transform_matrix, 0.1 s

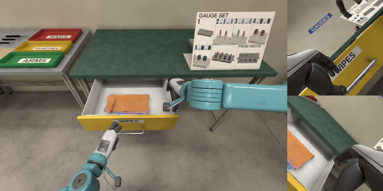R 490 -116 922, 16 2 -99, 98 9 17, 81, tips 16 -1 125, 21 95 126, 4 95 126. L 401 116 783, 63 -11 -77, -75 17 -64, 36, tips 15 -21 125, 21 -72 126, 4 -72 125. Base. Head 0 49. Camera 165 0 1312, 66 0 -75, 0 -100 0
right matrix: -0.093 0.982 0.164 0.490 0.996 0.091 0.017 -0.116 0.002 0.165 -0.986 0.922; gripper: 0.081; thumb: 0.016 -0.001 0.125; index: 0.021 0.095 0.126; middle: 0.004 0.095 0.126
left matrix: -0.201 -0.754 0.626 0.401 -0.980 0.166 -0.114 0.116 -0.018 -0.636 -0.771 0.783; gripper: 0.036; thumb: 0.015 -0.021 0.125; index: 0.021 -0.072 0.126; middle: 0.004 -0.072 0.125
base: 0.000 0.000 0.000
head: 0.000 0.850

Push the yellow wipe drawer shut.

right index: 0.021 0.096 0.126
left matrix: -0.136 -0.748 0.650 0.401 -0.991 0.104 -0.088 0.113 -0.002 -0.656 -0.755 0.764; gripper: 0.035; middle: 0.004 -0.071 0.125
